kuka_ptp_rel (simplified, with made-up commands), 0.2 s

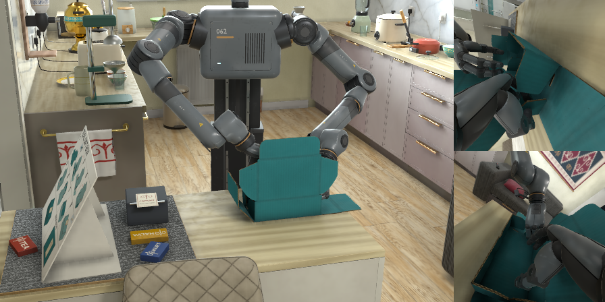R joints 75 37 -106 78 -37 25 100, 507 60 975, 6 7 -100, -2 100 7, 72, tips 17 3 124, 28 91 125, 6 91 125, -13 40 66. L joints 1 52 -40 107 29 -19 -46, 527 213 912, 67 14 -73, -20 98 1, 0, tips 15 -33 106, 24 -48 107, 6 -45 63, -14 -43 56. Torso joints 827. Base. Camera 2188 -129 1686, -94 4 -34, 4 100 0

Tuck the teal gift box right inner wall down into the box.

R: PTP_REL {A1 -2.43, A2 4.60, A3 1.99, A4 8.06, A5 0.11, A6 -8.52, A7 3.01}
R: GRIP(73.3)
L: PTP_REL {A1 -0.16, A2 0.06, A3 0.08, A4 0.12, A5 -0.10, A6 0.02, A7 0.02}
